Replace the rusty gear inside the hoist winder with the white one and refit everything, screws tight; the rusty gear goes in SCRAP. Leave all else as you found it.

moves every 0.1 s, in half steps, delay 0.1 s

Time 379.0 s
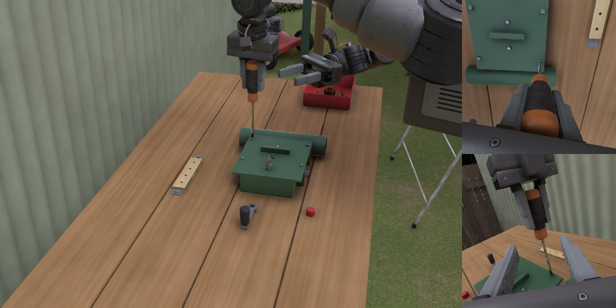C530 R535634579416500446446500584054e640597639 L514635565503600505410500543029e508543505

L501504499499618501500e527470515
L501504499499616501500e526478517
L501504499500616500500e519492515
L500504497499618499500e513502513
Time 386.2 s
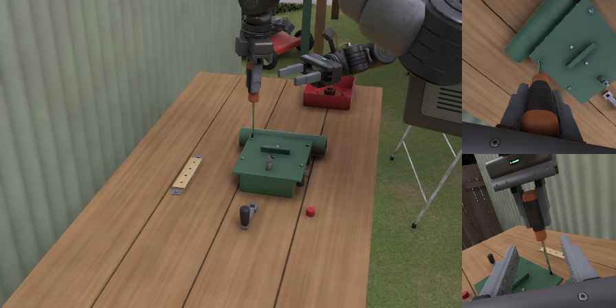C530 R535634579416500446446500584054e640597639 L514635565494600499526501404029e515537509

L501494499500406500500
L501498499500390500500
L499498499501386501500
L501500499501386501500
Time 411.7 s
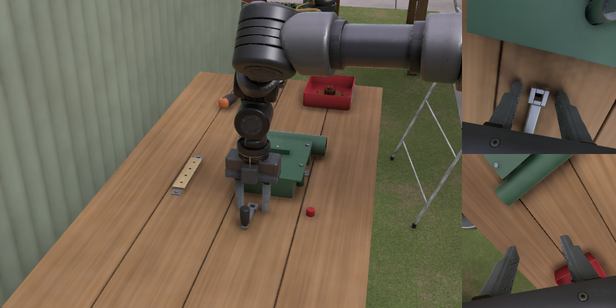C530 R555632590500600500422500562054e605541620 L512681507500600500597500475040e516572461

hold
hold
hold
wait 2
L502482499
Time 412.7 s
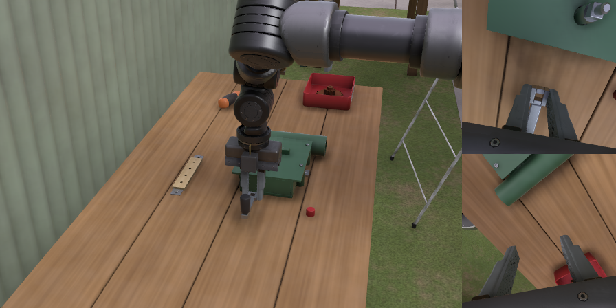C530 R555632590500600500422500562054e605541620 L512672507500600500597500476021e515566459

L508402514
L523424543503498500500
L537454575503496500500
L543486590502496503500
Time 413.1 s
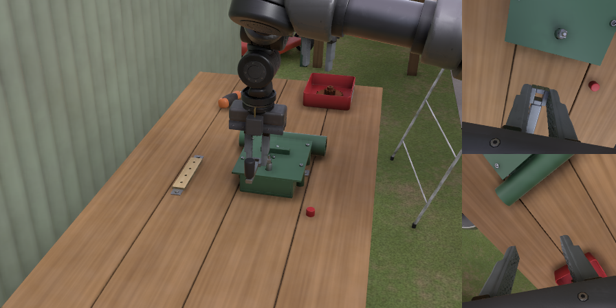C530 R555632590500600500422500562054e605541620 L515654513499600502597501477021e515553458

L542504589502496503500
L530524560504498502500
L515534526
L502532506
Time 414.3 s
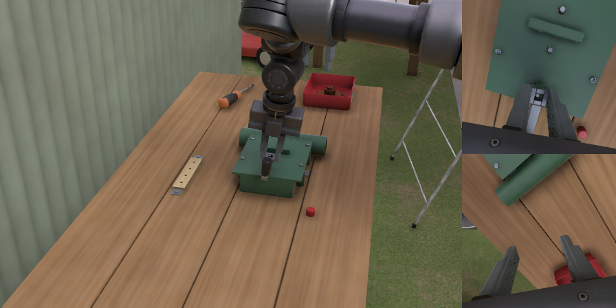C530 R555632590500600500422500562054e604541620 L523662529491599513597511480021e519560469

L498502507497500500500
L498502504495500496500
L498502504490500493500
L501504504488500491500
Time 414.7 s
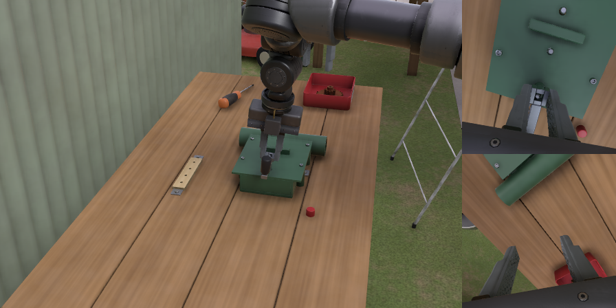C530 R555632590500600500422500562054e604541620 L522662529493599510598509480021e520560471

L501504504490498493500
L502504503494488495500
L501504502496478495500
L501504502498472497500
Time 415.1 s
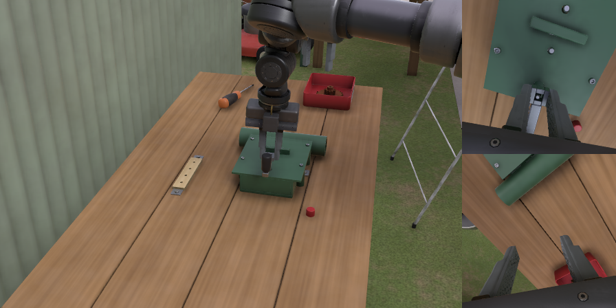C530 R555632590500600500422500562054e604541620 L522662529497600503598504483021e522560475

L500504503498476497500
L501504504498498497500
L501504504498522497500
L502504503500536497500
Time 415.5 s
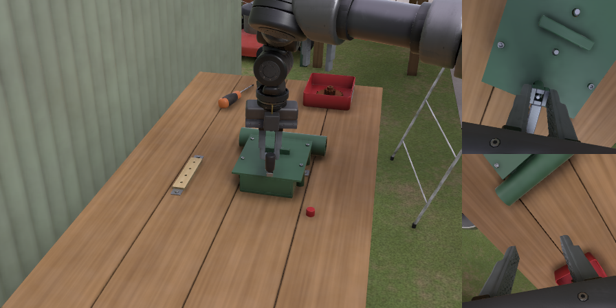C530 R555632590500600500422500562054e604541620 L522662529499600500600501493021e523561476

L501504504500538497500
L501506502500540497500
L502506503500534500500
L502506503500510500500
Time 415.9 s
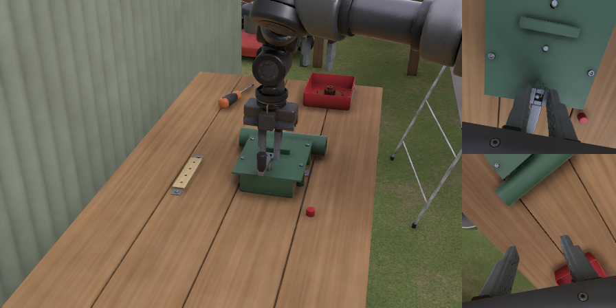C530 R556632590500600500422500562054e604541620 L522662529500600500594500466021e524560477

L501506502502484499500
L502508499502474499500
L500508497500476500500
L502508499500486500500
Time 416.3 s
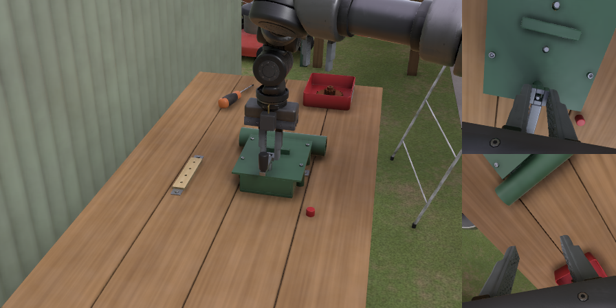C530 R556632590500600500422500562054e604541620 L523662529500600500597500475021e523560477

L502508499
hold
hold
L502502499500498500500
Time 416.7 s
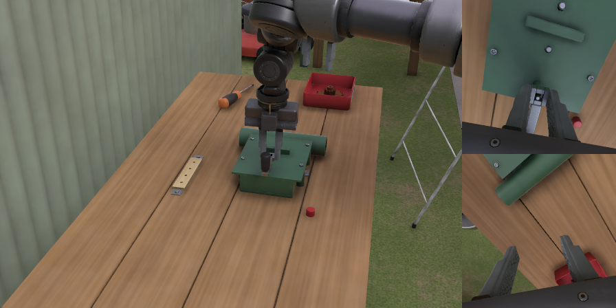C530 R556632590500600500422500562054e604541620 L523662529499600500598501479021e523560477

L502494499502494499500
L500492500503482500500
L500490500504470502500
L502494499504466505500
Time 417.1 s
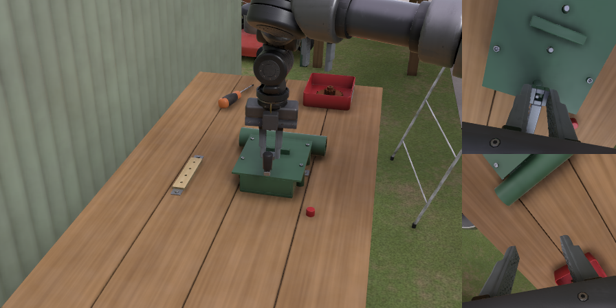C530 R555632590500600500422500562054e605541620 L523661529499600501599501488021e523560475

L502496499505468506500
L502500496511480512500
L505504496514492515500
L505508496510498510500
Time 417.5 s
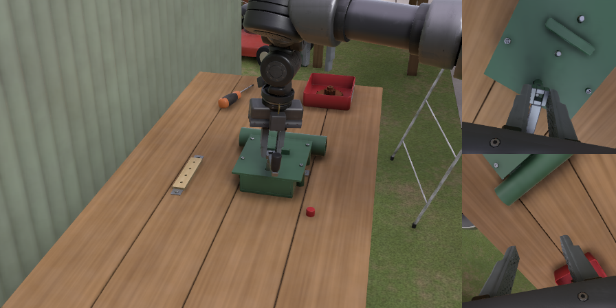C530 R555632591500600500422500562054e604541620 L523661529491599507599508507021e521561472

L506510498
L504508502
L501504504
L499502506
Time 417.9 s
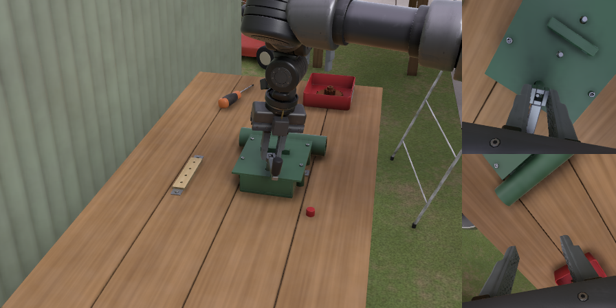C530 R555632590500600500422500562054e604541620 L523662529488599510599511508021e520562470

L496502505
L496502505496502495500
L498502504493502490500
L498502504490500490500
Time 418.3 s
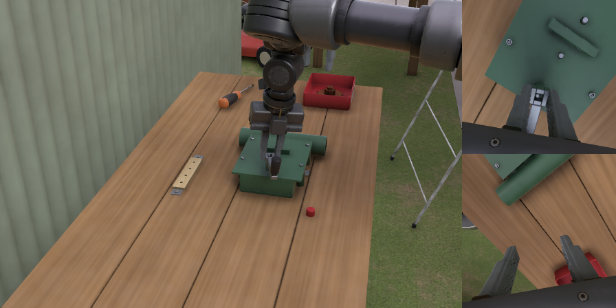C530 R555632590500600500422500562054e604541620 L522662529491599508599509508021e520562472

L501504504493498490500
L501504504495490494500
L502504503498478494500
L500504503499472496500
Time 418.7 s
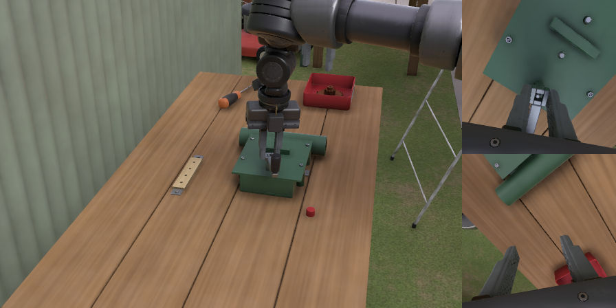C530 R555632590500600500422500562054e604541620 L522662529496600502599504513021e522563474

L500504503499476496500
L501504504499500496500
L502504503498524497500
L502504503498536497500
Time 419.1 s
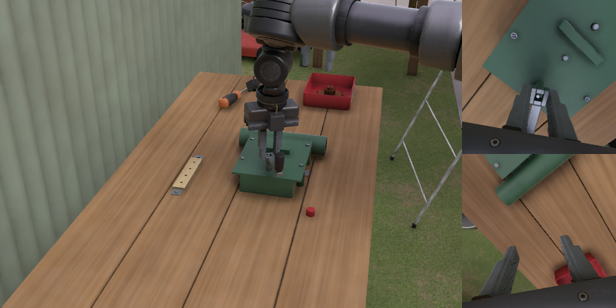C530 R555632590500600500422500562054e604541620 L522662529499600500598501520021e522564475

L500504503499538498500
L500504503502540499500
L501506502502536499500
L501506502502510499500
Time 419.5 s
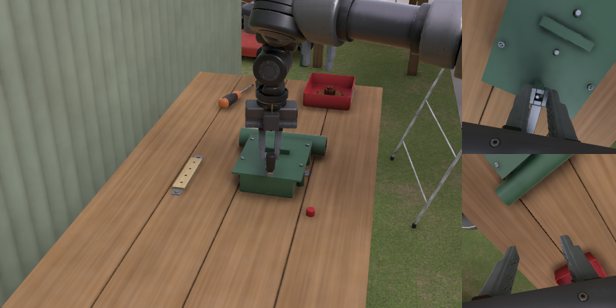C530 R556632590500600500422500562054e604541620 L522662529499600500600501494021e523562476

L503506500499484498500
L503508500499474498500
L504508499500476500500
L503508500502486499500
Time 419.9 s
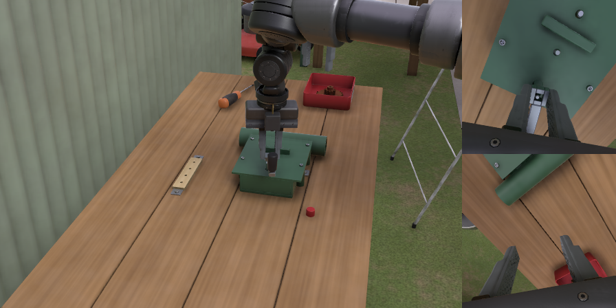C530 R556632590500600500422500562054e604541620 L522662529499600499600501503021e523563476

L502508499
hold
hold
L502500499500504500500
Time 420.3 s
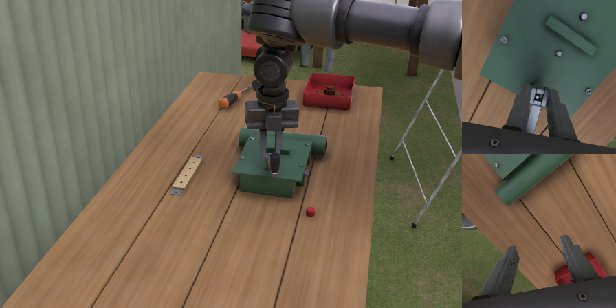C530 R555632590500600500422500562054e604541620 L523662529499600500600501507021e522563475

L502494499500514500500e500484500
L500492500501536502500
L501490502504558502500
L502492499504568502500
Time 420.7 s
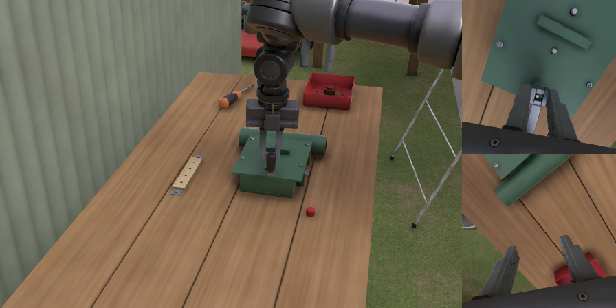C530 R555632590500600500422500562054e605541620 L523661529499600501599502489021e522561475

L500496497505566504500
L499502496514542505500
L501506494520514507500
L504508495515502504500
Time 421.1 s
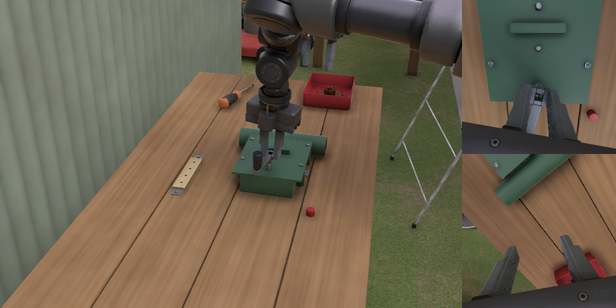C530 R555632591500600500422500562054e605541620 L523661529497599509588507454021e521557472

L503508498506500501500
L502506503
L502504506
L500502507
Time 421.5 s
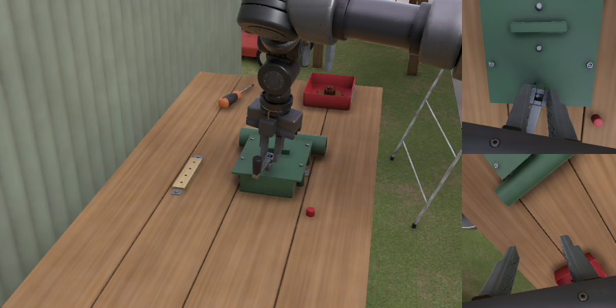C530 R555632590500600500422500562054e605541620 L523662528495599515588511454021e519558468

L500502507
L499504506493500498500
L498504504488498497500
L500504503486498495500
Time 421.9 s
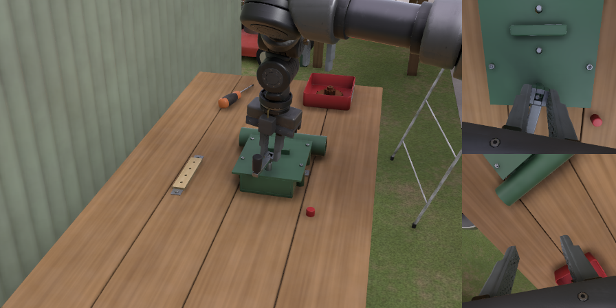C530 R555632590500600500422500562054e605541620 L523662529497599511588508453021e520559470

L500504503489498496500
L500504503493488498500
L500504503494478499500
L500504503496472498500
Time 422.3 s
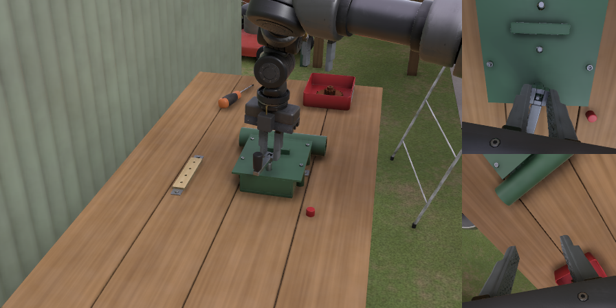C530 R555632590500600500422500562054e605541620 L523662529498600504591503458021e522559475

L501504502496474498500
L501504502496496498500
L501504502496522498500
L501504502499536498500
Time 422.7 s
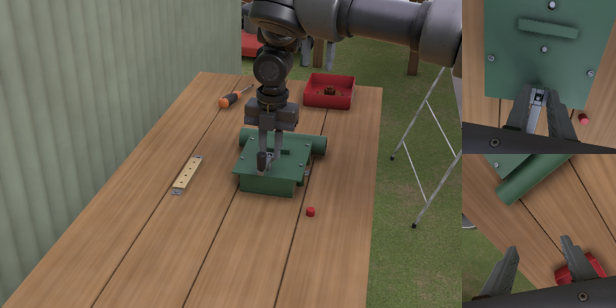C530 R555632590500600500422500562054e605541620 L523662529499600500594501466021e523560477

L501504502500538500500
L500504503500538500500
L500506503500534500500
L501506502500510500500
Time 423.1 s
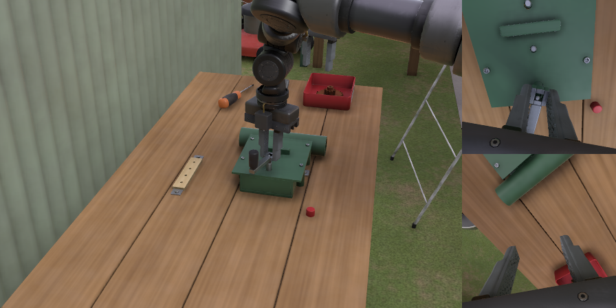C530 R556632590500600500422500562054e605541620 L523662529500600500581500442021e524558478

L501506502500484500500
L500508500502472499500
L502508499502474499500
L502508499500484500500
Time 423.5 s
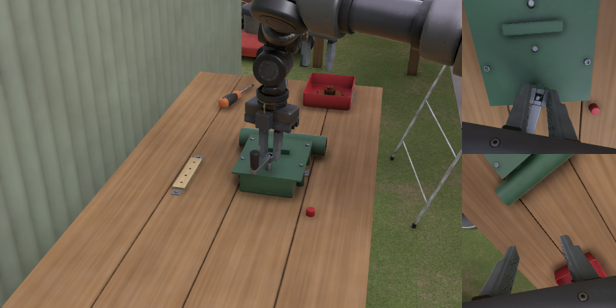C530 R556632590500600500422500562054e605541620 L523662529500600500586500449021e524558478

hold
L502508499
hold
hold
L502502499499494498500
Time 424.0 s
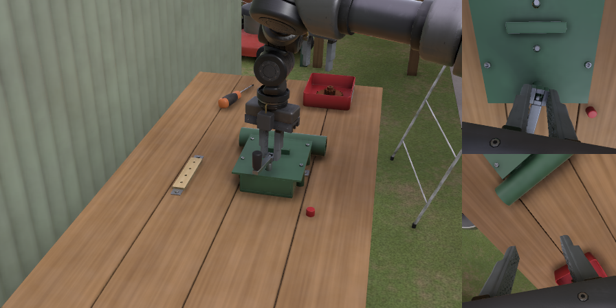C530 R556632590500600500422500562054e605541620 L523662529499600500588501453021e524559477

L502494499502484499500
L500492500503462500500
L499492498503440500500
L500494500502430503500
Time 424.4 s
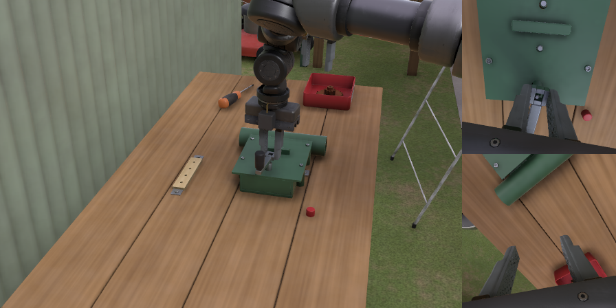C530 R555632591500600500422500562054e605541620 L523661529499600501594501465021e523559476

L500496500502428503500
L500498500502430503500e496510495
L500498500504434505500
L503502498507458512500
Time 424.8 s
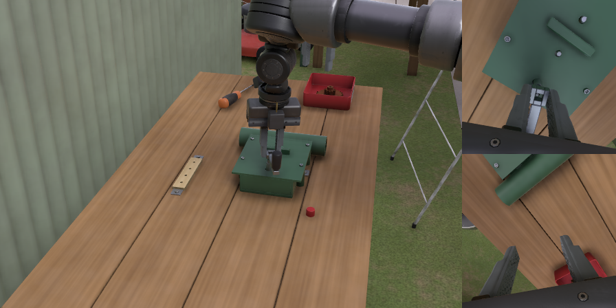C530 R555632590500600500422500562054e605541620 L523660529497600502599503516021e522562474

L505506496509484518500
L506508498505498514500
L504508499
L503508500500502500500
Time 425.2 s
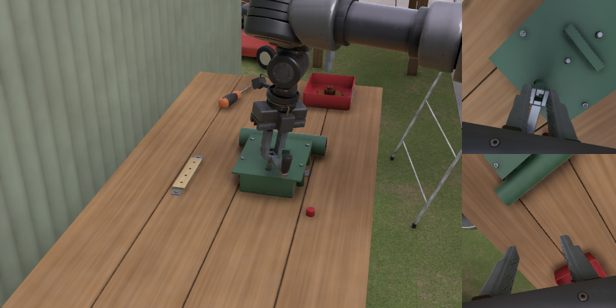C530 R555632590500600500422500562054e605541620 L523661529487599506593511535021e521563473

L500506503
L497502502
L495500504
L495502504498500494500
